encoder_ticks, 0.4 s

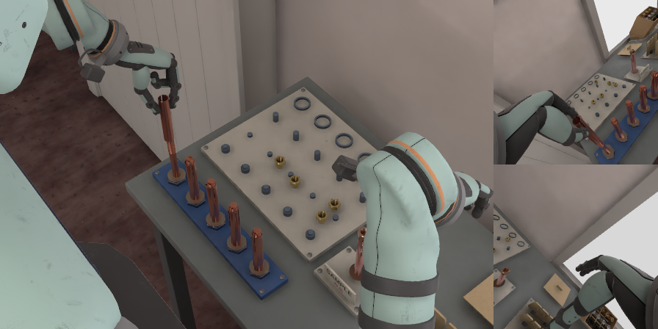R joints 31 13 -18 121 62 -142 86, 448 -130 269, 0 0 -100, 100 0 0, 81, tips 13 -10 103, 18 89 104, 3 90 105. L joints 68 96 -107 128 26 -21 95, 350 314 179, -5 -24 -97, -98 18 0, 5, tips 14 -26 105, 14 -49 106, 5 -38 53. Torso joints 377. Base. Camera 2 -404 998, 35 52 -78, 80 -61 -4
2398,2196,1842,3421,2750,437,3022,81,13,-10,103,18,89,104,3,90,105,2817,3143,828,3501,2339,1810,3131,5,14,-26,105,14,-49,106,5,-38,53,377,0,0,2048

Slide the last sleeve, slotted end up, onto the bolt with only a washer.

2399,2196,1842,3421,2750,437,3022,81,13,-10,103,18,89,104,3,90,105,2760,3120,864,3483,2282,1806,3177,0,15,-36,102,15,-39,103,5,-38,53,377,0,0,2048
